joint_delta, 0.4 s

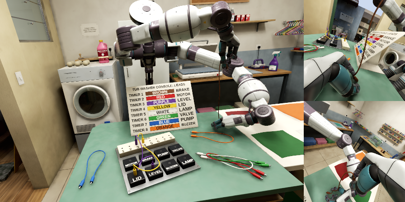R joints 118 -4 -85 62 126 -75 -48, 641 339 392, -4 -2 -100, -41 91 0, 0, tips 23 43 153, 26 69 155, 8 56 79. L joints 83 50 -89 61 144 -94 -56, 600 337 26, -76 -26 -60, -28 96 -6, 17, tips 21 -32 153, 23 -85 154, 9 -54 93. Torso joints 511. Base. Camera 1442 -127 536, -93 8 -35, 11 99 -7

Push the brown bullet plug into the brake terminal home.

Rt503521493i503479491m500500500 L499497500497500500500501t500500500i500500500m500500500 B500500500
